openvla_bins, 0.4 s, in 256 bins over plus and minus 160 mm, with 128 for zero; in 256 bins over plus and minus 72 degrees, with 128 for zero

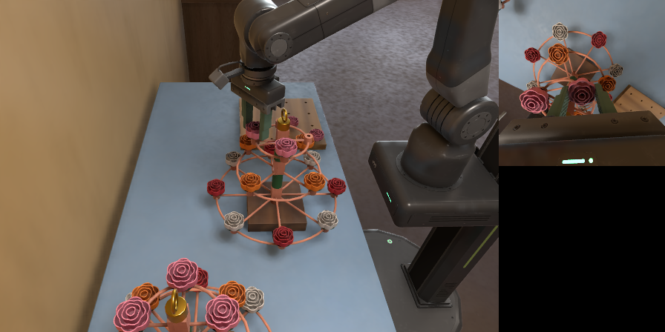R 14 -81 761, -1 73 68, -64 -53 55, 42. Base. Camera 727, 2 -73 -68

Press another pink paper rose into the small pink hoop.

128 128 127 128 128 128 133 128 128 128
